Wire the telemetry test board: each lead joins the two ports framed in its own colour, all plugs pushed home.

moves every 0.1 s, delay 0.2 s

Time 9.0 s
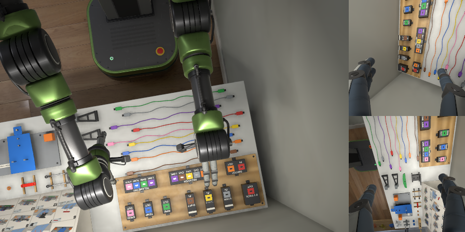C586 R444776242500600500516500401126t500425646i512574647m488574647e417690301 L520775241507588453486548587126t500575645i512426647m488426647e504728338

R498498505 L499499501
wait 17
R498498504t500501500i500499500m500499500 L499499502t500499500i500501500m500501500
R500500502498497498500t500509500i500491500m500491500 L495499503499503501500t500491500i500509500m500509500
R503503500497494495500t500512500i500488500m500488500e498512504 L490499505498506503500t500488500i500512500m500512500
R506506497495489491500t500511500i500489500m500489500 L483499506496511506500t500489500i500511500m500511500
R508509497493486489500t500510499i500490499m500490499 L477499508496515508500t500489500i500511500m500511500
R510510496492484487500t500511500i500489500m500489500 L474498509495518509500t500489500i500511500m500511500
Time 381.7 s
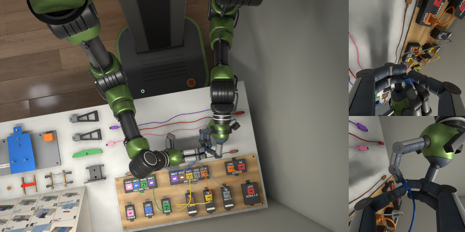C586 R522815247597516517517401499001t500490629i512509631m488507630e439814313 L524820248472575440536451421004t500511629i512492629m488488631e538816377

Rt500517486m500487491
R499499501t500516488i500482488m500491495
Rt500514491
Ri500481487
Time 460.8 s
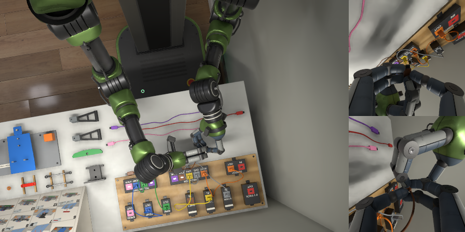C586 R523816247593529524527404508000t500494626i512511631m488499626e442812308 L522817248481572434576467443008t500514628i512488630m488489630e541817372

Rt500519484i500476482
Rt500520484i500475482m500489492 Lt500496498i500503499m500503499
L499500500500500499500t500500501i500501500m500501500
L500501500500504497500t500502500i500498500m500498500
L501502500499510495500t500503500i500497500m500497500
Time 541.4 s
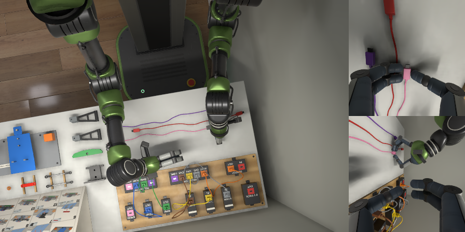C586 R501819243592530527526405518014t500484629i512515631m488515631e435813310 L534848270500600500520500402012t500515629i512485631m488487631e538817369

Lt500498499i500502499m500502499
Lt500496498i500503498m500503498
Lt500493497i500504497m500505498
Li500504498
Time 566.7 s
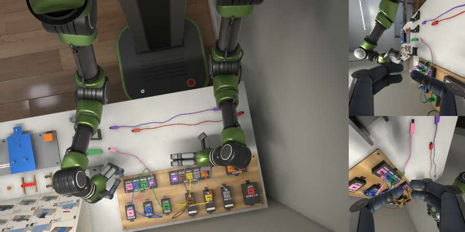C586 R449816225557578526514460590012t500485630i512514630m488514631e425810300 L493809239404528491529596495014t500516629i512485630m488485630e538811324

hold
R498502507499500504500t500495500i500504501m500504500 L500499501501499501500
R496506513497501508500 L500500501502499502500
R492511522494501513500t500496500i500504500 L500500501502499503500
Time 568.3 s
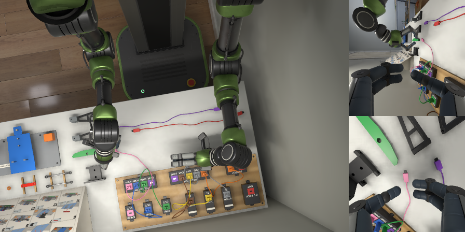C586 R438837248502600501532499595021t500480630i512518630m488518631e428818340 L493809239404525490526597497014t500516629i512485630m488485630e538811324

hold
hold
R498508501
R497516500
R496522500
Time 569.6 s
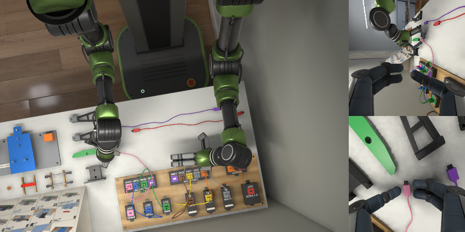C586 R436848248500600499532501595020t500481629i512518630m488518631e427817346 L493809239404526490526597497014t500516629i512485630m488485630e538811324

Rm500495500
Rt500504501i500495500m500495500
Rt500504501i500495500m500495500
Rt500499501i500495500m500497500
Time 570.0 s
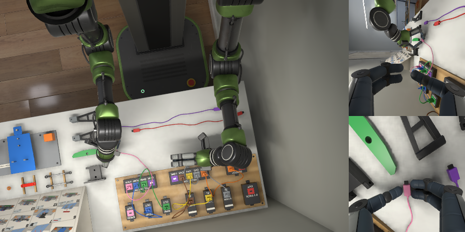C586 R437848247500600499532501595013t500484629i512515631m488514631e427817346 L493809239404525490526597497014t500516629i512485630m488485630e538811324

Rt500500499i500499499m500499499
Rt500502498i500498498m500498498
Rt500505498i500498498m500497498
Rt500505498m500497498
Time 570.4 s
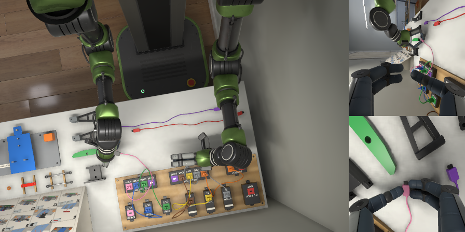C586 R437848248500600499532501595010t500485628i512512631m488512631e427817346 L493809239404525490526597497014t500516629i512485630m488485630e538811324

hold
Ri500497499
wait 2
R500499502t500506497i500495497m500495497
R500496501t500508496i500494497m500494497
R501488501
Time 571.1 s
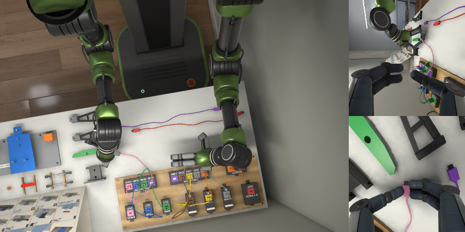C586 R437848248500600499532501595008t500486628i512512630m488512630e427817346 L493809239404525490526597497014t500516629i512485630m488485630e538811324

R502478500499500499500
R508468500495501496500
R515460499491502493500
R523456499487503489500
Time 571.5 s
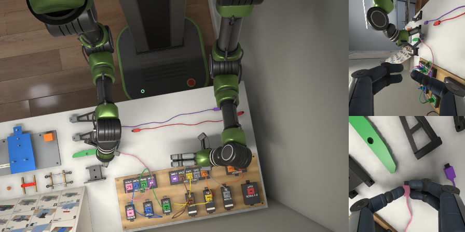C586 R437845248500600500532500595007t500487627i512512630m488511630e427817345 L493809239404526490526597497014t500516629i512485630m488485630e538811324

R529456498484503487500
R536462497483503486500
R542469495482504485500
R548478494482504485500
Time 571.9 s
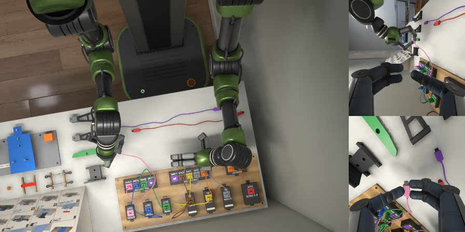C586 R443831247510599487535509593007t500487627i512512630m488511630e426817346 L493809239404525490526597497014t500516629i512485630m488485630e538811324

R552483494481504485500
R554487493481504485500 L499500501
R554488494482503485500 L498502501
R550489494483503486500 L493507503
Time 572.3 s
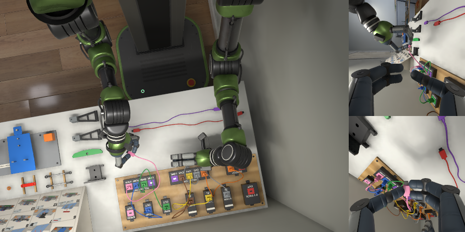C586 R459822244525590466542522588007t500487627i512512630m488511630e424817349 L493809239404525490526597497014t500516629i512485630m488485630e538811324

R544490495485503487500 L489512504
R529493497490502491500 L490510504
R515496499 L494506503
Rt500507497i500493496
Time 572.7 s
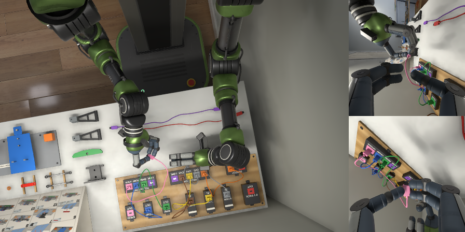C586 R477818241537577448550531581007t500487627i512512630m488511630e420817350 L492811239404525490526597497014t500516629i512485630m488485630e538812325

hold
hold
L492501500501500500500
L485502500503501499500
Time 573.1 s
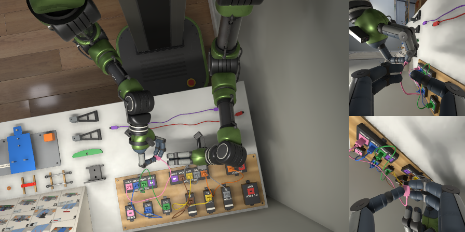C586 R481817241540573444552533579007t500487628i512512630m488511630e420817349 L490813240404525490526597497014t500516629i512485630m488485630e537812326

L477504499504501498500
L475504499504502497500
L477505500
L482504501m500501500
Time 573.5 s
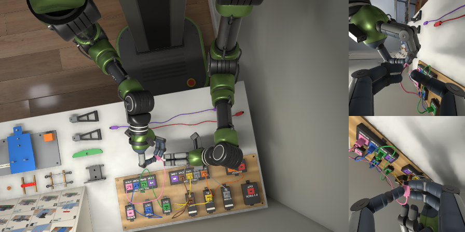C586 R481817241540573444552533579007t500487628i512512630m488512630e420817349 L486813239404527492527596500014t500516629i512485630m488485630e536812325

hold
L495501501
Lm500500501
Lt500496500i500504500m500504500
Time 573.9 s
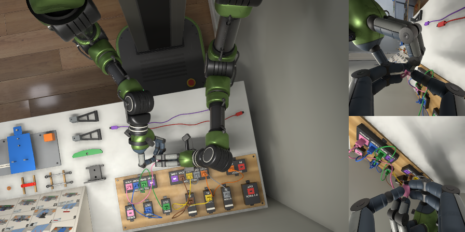C586 R480817241540573444552532579007t500487628i512512630m488511630e420817350 L480815239404528494528596502014t500516629i512485630m488485630e534811324

Lt500495500m500505500
Lt500495500i500505500m500505500
Lt500501500i500505500m500505500
Lt500501500i500505500m500505500
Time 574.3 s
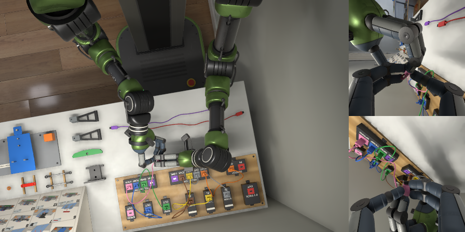C586 R480817241540573444552532579007t500487628i512512630m488511630e420817350 L479815239404528494528596502009t500513630i512487630m488487630e534811324

Li500505500m500505500
Li500505500m500505500
Li500505500m500505500
Li500505500m500506500
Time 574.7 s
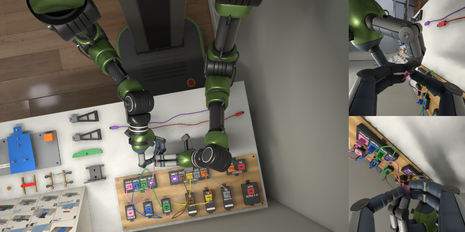C586 R480817241540573444552532579008t500487628i512512630m488511630e420817350 L479815239404528494528596502005t500514630i512491631m488492631e534811324

Li500499500m500506500
Lt500494496i500504497m500504497
Lt500483488i500512492m500511491
Lt500475479i500520486m500517485
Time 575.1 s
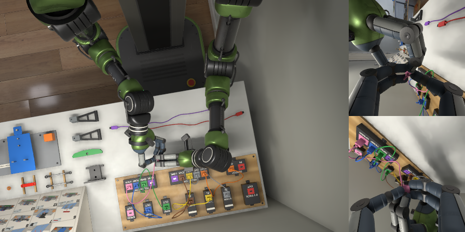C586 R480818241540573444552532579008t500487628i512512630m488511630e420817350 L479815239404528494528596502002t500514630i512494631m488497632e534811324

Lt500477480i500520486
Lt500481485i500519488m500510493
Lt500481485i500520487m500509493
Lt500479482i500522485m500511492
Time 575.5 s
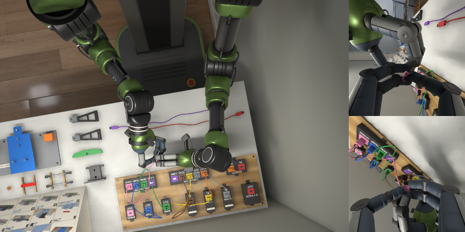C586 R480817241540573444552532579008t500487628i512512630m488512630e420817350 L479815239404529494528596502000t500510627i512493631m488503626e534811324

Rt500504498i500496498m500497499 Lt500478481i500523484m500512491
R500500501499499501500t500499500i500499500m500499500
R499501500499495503500t500498500i500502500m500501500
R498502500498490505500t500497500i500503500m500503500 Lt500480484i500521486m500509492
R498502499497484507500i500504500m500504500 Lt500483487i500518488m500507494
R497502499496481508500t500498500 Lt500486491i500516491m500505497
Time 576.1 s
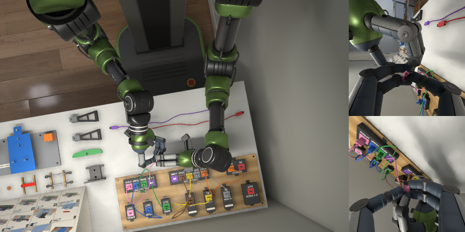C586 R480817241540573444550533580010t500485629i512512630m488512631e419817350 L479815239404528494528596502000t500510627i512493631m488504626e534811324

R497502499496479509500 Lt500489494i500513493m500502499
R496502500496479509500i500501500m500502500 Lt500490494
R497502500496481509500i500501500m500501500
R497501500496484507500t500500501
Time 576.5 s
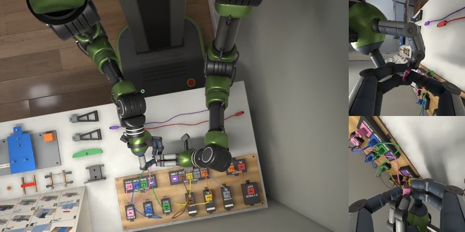C586 R480818240544575451530540587016t500483629i512516630m488516631e420816352 L479815239404528494528596502000t500509627i512493632m488503627e534811324

R498501500497489505500
Rt500499501
R500500501500497501500
hold
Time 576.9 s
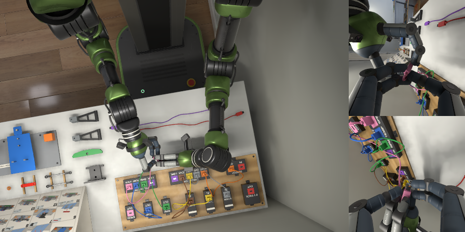C586 R479819240547577456508545589017t500483629i512516630m488517631e421816354 L479815239404528494528596502000t500509627i512493632m488503627e534811324

Rt500505500i500495500m500495500
hold
Rt500505500m500495500
Rt500501499i500500501m500499499
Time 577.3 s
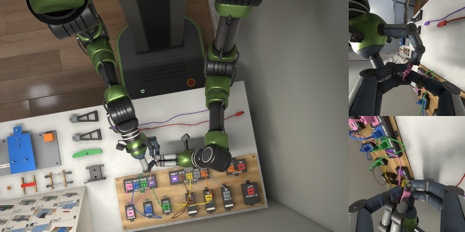C586 R479819240547577458505545589017t500482630i512516630m488516631e422816353 L479815239404528494528596502000t500509627i512493632m488503627e534811324

Rt500507496i500496498m500495498
Rt500514491i500491495m500490494
Rt500519487i500486492m500486492
R500499501t500516488 Lt500488492i500514491m500505497
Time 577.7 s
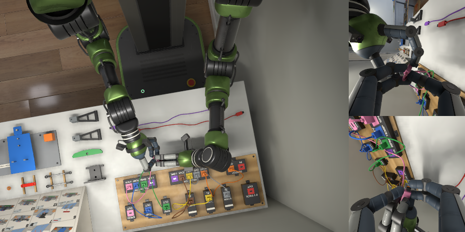C586 R479819240547577458506545589007t500488629i512511630m488512630e422816353 L479815239404528494528596502000t500509627i512493632m488503627e534811324

Rt500514490i500493496m500487493 Lt500486490i500516489m500507495
Rt500511493i500498499m500488494 Lt500484488i500518488m500508494
Rt500508495i500501502m500489495 Lt500481486i500520486m500510493
Rt500507497i500502503m500490496 Lt500480483i500522484m500511491
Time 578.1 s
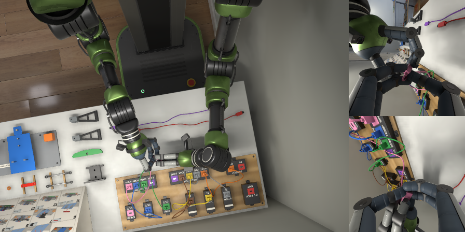C586 R479820240547577458505545589000t500492627i512502625m488512630e422816353 L479815239404528494528596502000t500509627i512493632m488503627e534811324

Rt500506497i500503503m500491496 Lt500478481i500524482m500513490
Rt500505498m500492497 Li500525481
Rt500503498i500504503m500493497
Rt500502499i500505503m500494497
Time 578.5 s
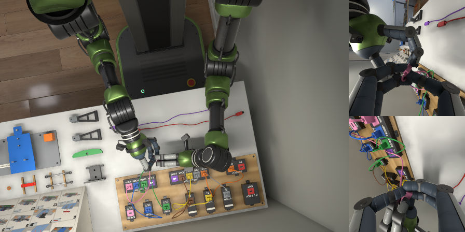C586 R479819240547577458506545589000t500491628i512502626m488513631e422816353 L479815239404528494528596502000t500508626i512492633m488505626e534811324

Rt500502499m500495497
Rt500501499i500506503
Rm500495498
Ri500505503
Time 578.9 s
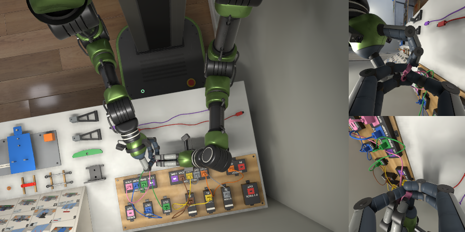C586 R479819240547577458506545589001t500490628i512503626m488513632e422816353 L480815239404529494529596502000t500508626i512492633m488505626e534811324

Rt500503498i500503502
Rt500505497i500500501m500494497
Rt500506497i500497499m500493497 Lt500480484i500524482m500510493
Rt500506496 Lt500480483m500510492
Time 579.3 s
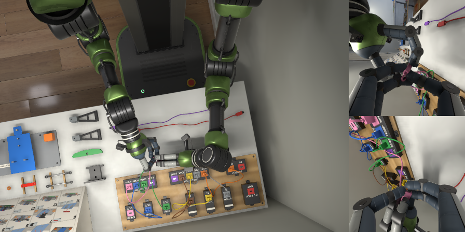C586 R479819240547577458506545589003t500490628i512507628m488513631e422816353 L479815239404529494528596502000t500507626i512492633m488506625e534811324

Lt500479482i500525481m500511492
Rt500505497 Lm500511491
Ri500499499m500494498
hold
Rt500504498
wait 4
Rm500495498 Lt500485488i500519485m500504496
Lt500497497i500505493m500490502
Lt500508503i500494497m500481505
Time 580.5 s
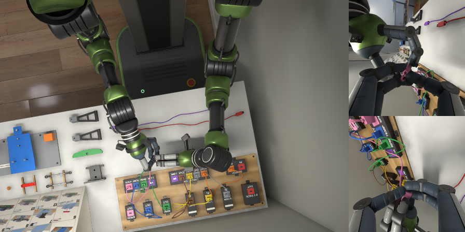C586 R479819240547577458506545589001t500490628i512505627m488513631e422816353 L480815239404528494528596502000t500507626i512492633m488506625e534811324

Ri500502502m500493497 Lt500511504i500492498m500479505
Lt500513505i500491499m500479505
Lt500507502i500494500m500488502
Lt500502500i500498500m500497500
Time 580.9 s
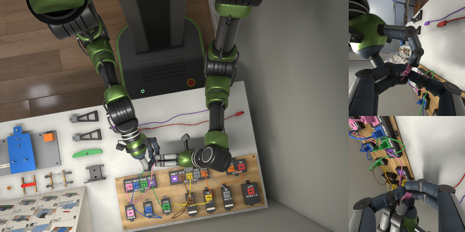C586 R479819240547577458506545589002t500490628i512505627m488513632e422816353 L479815239404528494528596502005t500512627i512488630m488492629e534811324

Rt500503499m500493497 Lt500499500m500502500
hold
hold
Rm500494497
